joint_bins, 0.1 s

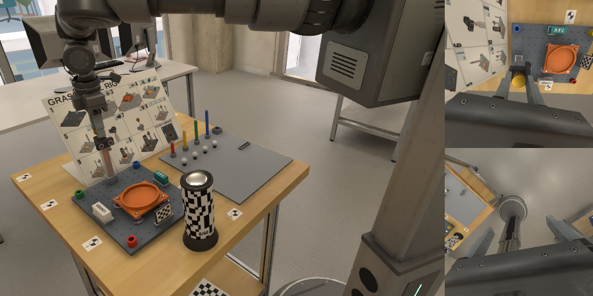R joints 134 35 -89 141 -76 42 -159, 330 -202 489, 0 0 -100, 0 -100 0, 110. L joints 109 78 -130 76 -70 9 -164, 391 687 204, 0 0 -100, -95 -31 0, 30. Torso joints 944. Base. Camera -428 604 601, 80 -28 -53, -34 -94 -1

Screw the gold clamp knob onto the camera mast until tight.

128 128 128 128 128 128 128 255 128 128 128 128 128 128 128 86 128 128 128 128
